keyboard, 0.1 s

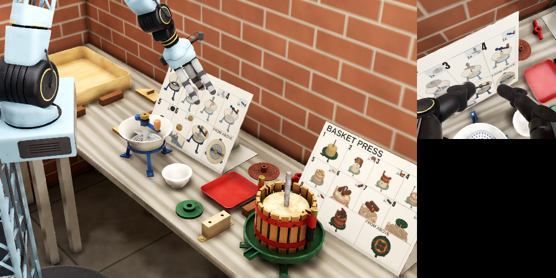R -33 912 1835, 48 86 14, 22 3 -97, 32, tips 0 -29 176, 30 124 157, 0 27 179, -30 125 157. Base. Camera 1218, 0 53 85, 100 0 0

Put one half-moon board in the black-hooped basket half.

> a10 r1 w21 q1 x1
